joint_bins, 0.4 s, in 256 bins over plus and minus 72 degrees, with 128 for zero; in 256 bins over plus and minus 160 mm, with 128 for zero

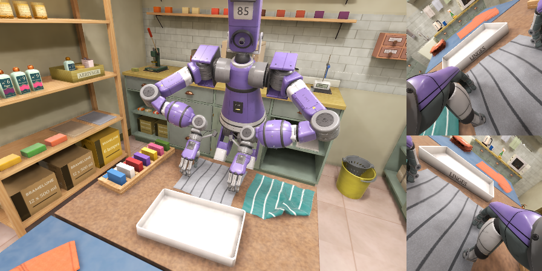R joints 82 46 -105 129 12 -82 100, 375 -107 821, 0 0 -100, 100 -3 0, 60, tips 15 9 125, 21 84 126, 4 84 125, -12 85 122. L joints 89 44 -112 128 13 -78 102, 382 101 821, 0 0 -100, -100 3 0, 60, tips 15 -9 124, 21 -84 126, 4 -84 126, -13 -85 122. Torso joints 460. Base. Camera 1142 256 1449, -82 -33 -46, -40 92 4

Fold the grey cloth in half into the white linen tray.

127 128 128 126 127 129 128 160 128 129 128 128 128 128 128 127 128 128 127 128 127 127 128 126 127 129 128 161 128 127 128 128 128 128 128 129 128 128 129 128 128 128 128 128
